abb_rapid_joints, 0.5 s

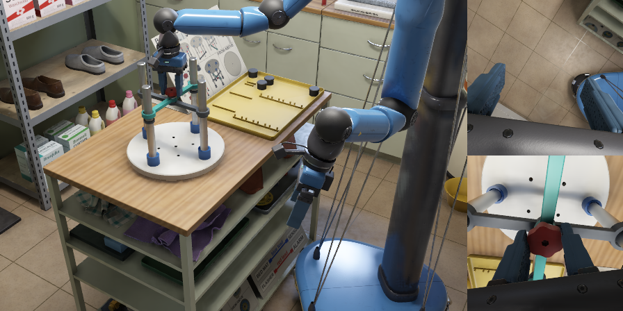R joints -6 41 55 0 -96 115, 664 -148 233, 0 0 -100, 95 -33 0, 40. L joints 44 -3 118 11 -101 124, 379 450 230, 30 4 -95, -24 -96 -12, 94. Torso joints 842. Base. Camera 595 1431 1047, -6 -83 -56, -100 8 -1
T_ROB_R: MoveAbsJ [-6.5,41.4,55.0,0.2,-96.4,115.5], vmax, fine, tool0;
T_ROB_R: g_MoveTo 39.6;
T_ROB_L: MoveAbsJ [44.2,-2.7,117.9,10.6,-100.6,123.9], vmax, fine, tool0;
T_ROB_L: g_MoveTo 94.0;
Set_torso [841.6];
Set_base [0.0,0.0,0.0];

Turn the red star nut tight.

T_ROB_R: MoveAbsJ [-6.4,41.2,55.4,0.3,-96.4,154.9], vmax, fine, tool0;
T_ROB_R: g_MoveTo 0.2;
T_ROB_L: MoveAbsJ [44.1,-2.8,118.1,10.6,-100.6,123.9], vmax, fine, tool0;
Set_base [0.1,0.0,0.0];
